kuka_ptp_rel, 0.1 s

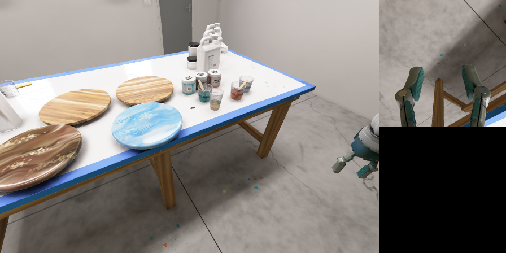R joints 21 -4 106 0 78 -20, 370 -133 253, 0 0 -100, 1 100 0, 42. Base. Camera 23 175 612, 73 21 -65, 28 -96 0

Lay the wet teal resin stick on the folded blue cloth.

PTP_REL {A1 0.06, A2 0.02, A3 0.00, A4 0.02, A5 -0.02, A6 -0.06}
SET_base({forward 3.7, left -1.2, turn_left 0.29})
